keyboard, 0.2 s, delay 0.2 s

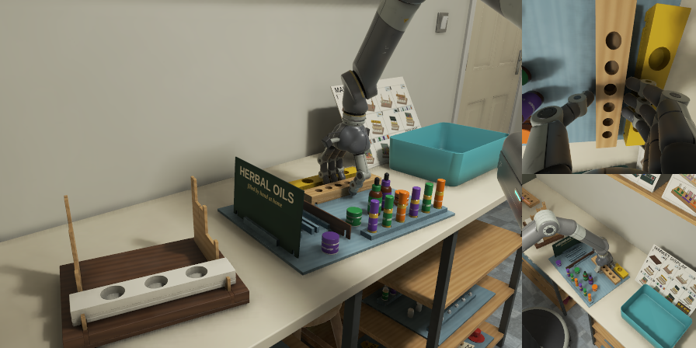R 234 432 1126, -6 99 9, -55 -11 83, 52, tips 0 -39 176, 30 36 178, 0 36 178, -30 36 177. Base. Camera 475, 0 34 94, 100 0 0

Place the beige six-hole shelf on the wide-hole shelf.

> x5 thumb 0 5 0 index 0 -7 0 middle 0 -4 0 ring 0 -6 0
